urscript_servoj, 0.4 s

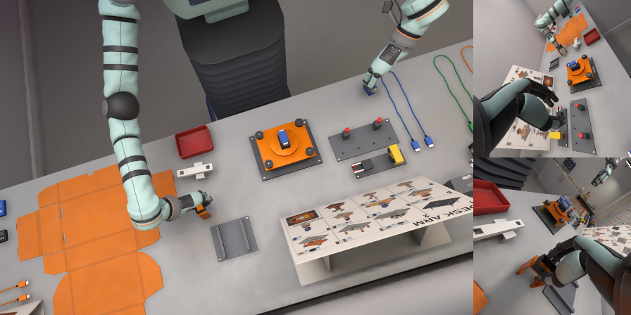R joints 53 31 -18 48 114 -114 -54, 554 -241 82, 0 1 -100, -15 99 1, 22, tips 13 21 105, 20 56 105, 6 55 106. L joints 62 97 -63 117 128 -51 -17, 424 295 243, 0 -1 -100, -55 84 0, 28, tips 13 -19 104, 20 -60 106, 5 -59 105. Torso joints 280. Base. Camera 854 -46 1124, -36 -5 -93, 26 95 -15
servoj([0.9266, 0.5434, -0.3069, 0.8322, 1.9981, -1.9961, -0.9381]) # right
rq_move(185) # right
set_thumb([0.013, 0.021, 0.105]) # right
set_index([0.020, 0.056, 0.105]) # right
set_middle([0.006, 0.055, 0.106]) # right
servoj([1.0773, 1.6889, -1.0991, 2.0417, 2.2395, -0.8879, -0.3027]) # left
rq_move(167) # left
set_thumb([0.013, -0.019, 0.104]) # left
set_index([0.020, -0.060, 0.106]) # left
set_middle([0.005, -0.059, 0.105]) # left
set_torso([0.280])
set_base([0.000, 0.000, 0.0000])

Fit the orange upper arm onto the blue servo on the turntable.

servoj([0.8568, 0.6243, -0.3156, 1.1182, 2.0973, -2.0421, -0.7002]) # right
rq_move(235) # right
set_thumb([0.015, 0.041, 0.098]) # right
set_index([0.019, 0.047, 0.102]) # right
set_middle([0.005, 0.044, 0.102]) # right
servoj([1.0773, 1.6918, -1.0984, 2.0448, 2.2399, -0.8871, -0.3023]) # left
rq_move(166) # left
set_thumb([0.013, -0.018, 0.104]) # left
set_base([0.000, 0.000, -0.0001])
